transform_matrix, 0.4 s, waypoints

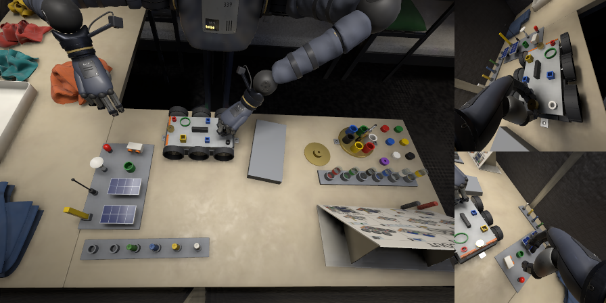R 481 -291 243, -1 1 -100, 91 42 0, 25, tips 15 27 124, 24 67 125, 6 67 125, -10 40 66, -21 39 59. L 447 42 81, 0 0 -100, -51 86 0, 22, tips 15 -27 125, 24 -64 126, 6 -64 125, -10 -43 56, -22 -42 51. Base. Camera 883 -7 744, -46 6 -89, 1 100 6
right matrix: -0.422 0.907 -0.005 0.481 0.907 0.422 0.005 -0.291 0.007 -0.002 -1.000 0.243; gripper: 0.025; thumb: 0.015 0.027 0.124; index: 0.024 0.067 0.125; middle: 0.006 0.067 0.125; ring: -0.010 0.040 0.066; little: -0.021 0.039 0.059
left matrix: -0.861 -0.508 0.001 0.447 -0.508 0.861 0.002 0.042 -0.002 0.001 -1.000 0.081; gripper: 0.022; thumb: 0.015 -0.027 0.125; index: 0.024 -0.064 0.126; middle: 0.006 -0.064 0.125; ring: -0.010 -0.043 0.056; little: -0.022 -0.042 0.051
base: 0.000 0.000 0.000

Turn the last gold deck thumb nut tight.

right matrix: -0.422 0.907 -0.005 0.481 0.907 0.422 0.005 -0.291 0.006 -0.002 -1.000 0.243
left matrix: -0.392 -0.920 -0.004 0.447 -0.920 0.392 0.002 0.042 -0.001 0.005 -1.000 0.081; gripper: 0.032; thumb: 0.015 -0.022 0.124; index: 0.024 -0.070 0.126; middle: 0.006 -0.069 0.125; ring: -0.010 -0.041 0.062; little: -0.021 -0.040 0.056
